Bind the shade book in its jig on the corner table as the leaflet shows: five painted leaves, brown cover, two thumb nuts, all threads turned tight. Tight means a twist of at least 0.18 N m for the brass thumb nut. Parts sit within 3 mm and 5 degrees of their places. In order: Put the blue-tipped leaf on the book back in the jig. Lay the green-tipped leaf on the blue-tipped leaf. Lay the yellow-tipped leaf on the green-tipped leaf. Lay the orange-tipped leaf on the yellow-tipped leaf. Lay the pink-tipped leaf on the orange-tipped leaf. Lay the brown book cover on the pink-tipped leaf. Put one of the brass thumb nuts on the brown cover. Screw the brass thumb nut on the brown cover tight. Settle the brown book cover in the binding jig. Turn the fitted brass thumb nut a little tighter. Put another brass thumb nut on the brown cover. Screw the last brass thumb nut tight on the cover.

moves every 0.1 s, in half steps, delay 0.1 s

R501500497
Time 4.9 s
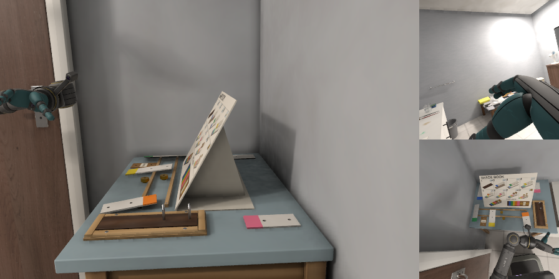C512 R402512405549536420426468440081t513490603i518589604m503590605e321516473

R501494497
R501482497e500482500
R502464499e500464500
R502446499e500448500
R501436497e500442500
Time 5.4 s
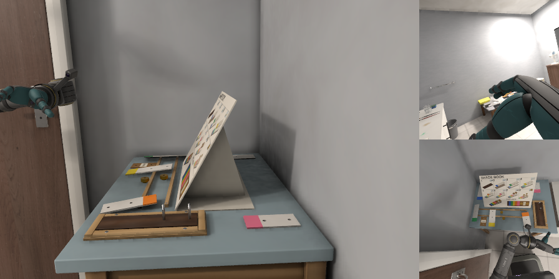C512 R402509405549536420426468441081t513490603i518589604m503590605e322511473

R501434497e500440500
R501438497e500440500
R501442497e500442500
R502448499e500444500
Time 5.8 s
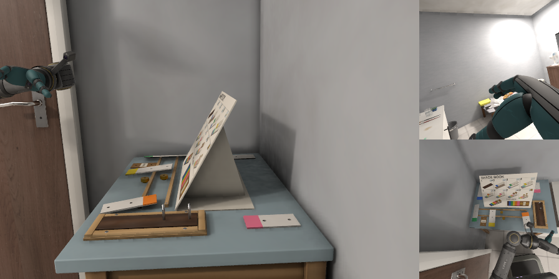C512 R402498405549536420426468440081t513490603i518589604m503590605e322501473

R501458497e500450500
hold
R501490497
hold
